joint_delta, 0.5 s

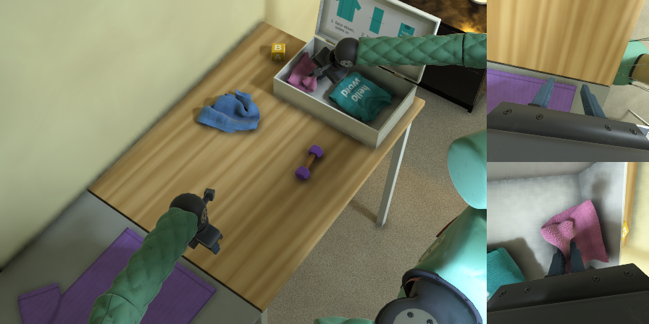R joints 46 62 -66 86 56 -42 -63, 859 -551 38, 54 3 -84, 84 6 54, 11. L joints 90 50 -114 116 83 -59 -20, 659 179 152, 0 -18 -98, -100 -7 2, 51. Torso joints 795. Base. Camera 0 697 1670, 41 -41 -81, -75 -66 -4

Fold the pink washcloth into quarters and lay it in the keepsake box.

R475521503531467521535495 L500500500499501500499500 B500500500
